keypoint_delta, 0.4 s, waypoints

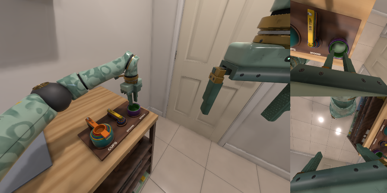R 188 134 149, 0 100 0, -99 0 15, 110. L -65 316 429, 0 100 0, 58 0 81, 28. Base. Camera 412, 0 55 83, 100 0 0

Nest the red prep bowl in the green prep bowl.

R500500500 L421470468495499491506499506 B500500500
